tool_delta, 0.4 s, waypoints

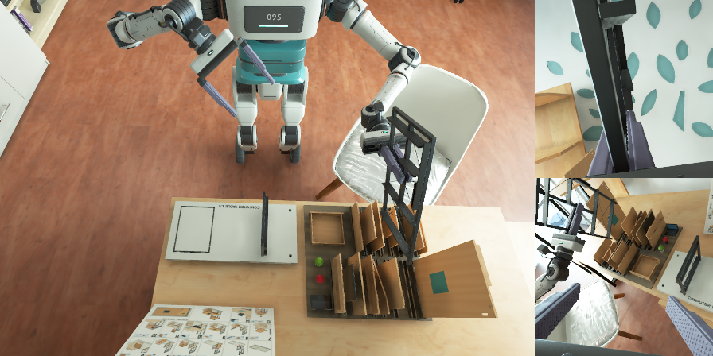R -35 607 553, 65 66 -37, -76 55 -35, 128. L 363 644 324, 8 -27 -96, -99 12 -12, 10. Base. Camera 1108, 1 90 44, 100 -2 0

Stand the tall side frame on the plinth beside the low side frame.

R500500500 L449629485491482493490 B500500500
